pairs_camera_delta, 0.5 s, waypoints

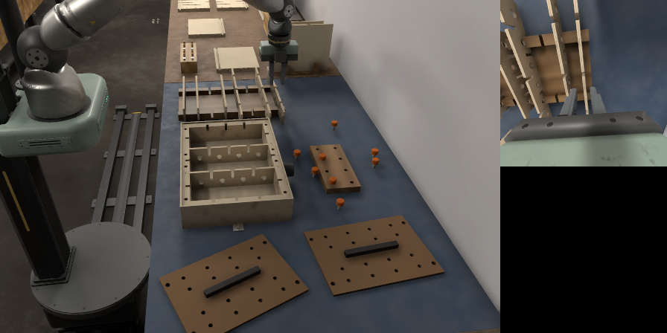R 84 -270 1358, -2 80 60, 99 -5 10, 24. Base. Camera 1458, 1 -80 -60

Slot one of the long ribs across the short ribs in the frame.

position x=+0 y=+50 z=+41 rotation rx=+0.3 ry=-0.2 rz=-0.6 | base forward=+0 left=+0 turn_left=+0.0
